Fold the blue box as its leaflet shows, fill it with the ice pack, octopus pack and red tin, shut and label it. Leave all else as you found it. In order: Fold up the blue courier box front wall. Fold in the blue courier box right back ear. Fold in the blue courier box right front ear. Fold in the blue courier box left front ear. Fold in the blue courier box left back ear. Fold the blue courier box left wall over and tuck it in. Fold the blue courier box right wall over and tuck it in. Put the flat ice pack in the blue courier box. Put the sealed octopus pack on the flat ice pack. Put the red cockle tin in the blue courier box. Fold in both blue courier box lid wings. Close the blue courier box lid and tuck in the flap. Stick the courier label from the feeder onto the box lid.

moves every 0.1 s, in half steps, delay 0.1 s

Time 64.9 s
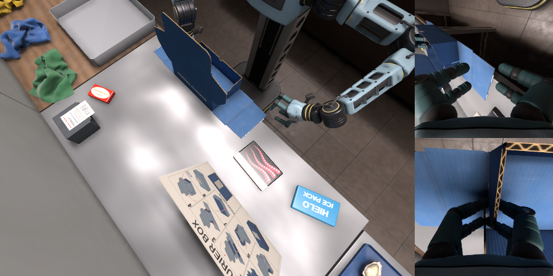C572 R473686404495600495570500429000t519504624i519517628m481508621r481494620e461594473 L567685333440566544553575460041t519529613i519471613m481471613r481528612e651620359

R499506502512500489500 L522608467
L510590478
L504558486
hold
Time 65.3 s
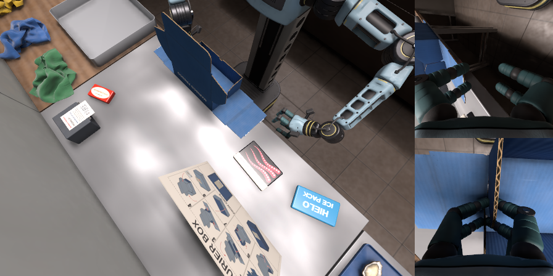C572 R473686404499600499570500429000t519504624i519517628m481508621r481494620e461595472 L570700328438563546551577462041t519529613i519471613m481471613r481528612e644622352

hold
hold
hold
hold
hold
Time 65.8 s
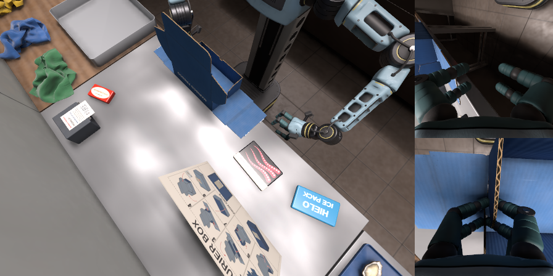C572 R473686404499600499570500429000t519504624i519517628m481508621r481494620e461596472 L570701328438564546551577462041t519529613i519471613m481471613r481528612e643622352

hold
L496498502
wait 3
R499508502 L496524502
L494552501
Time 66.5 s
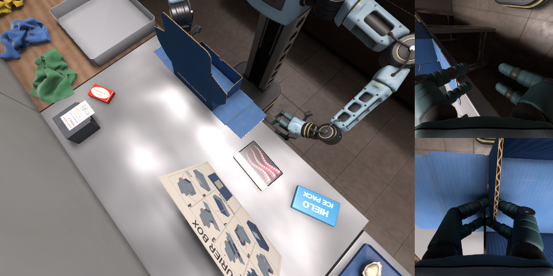C572 R473686404499600499570500429000t519504624i519517628m481508621r481494620e461596472 L569701328438564546551577462041t519529613i519471613m481471613r481528612e643622352

L491584503
L482598509502500501500
R499510502 L463574533504500505500
L445536557508500510500
